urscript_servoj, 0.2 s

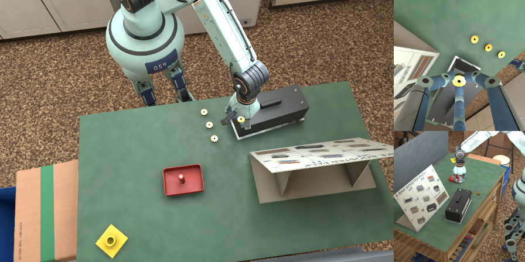R joints -10 33 93 0 49 -155, 530 91 158, 0 1 -100, -97 26 0, 19, tips 0 -18 147, 15 10 146, -15 9 146. Torso joints 321. Base. Camera 850 -241 1097, -35 18 -92, 51 86 -3
servoj([-0.1669, 0.5766, 1.6318, -0.0086, 0.8591, -2.7051])
rq_move(220)
set_thumb([0.000, -0.018, 0.147])
set_index([0.015, 0.010, 0.146])
set_middle([-0.015, 0.009, 0.146])
set_torso([0.321])
set_base([0.000, 0.000, 0.0000])

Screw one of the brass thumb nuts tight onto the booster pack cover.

servoj([-0.2060, 0.5707, 1.6447, -0.0110, 0.8536, -2.8819])
rq_move(246)
set_thumb([0.000, -0.007, 0.142])
set_index([0.002, 0.001, 0.139])
set_middle([-0.004, 0.001, 0.140])
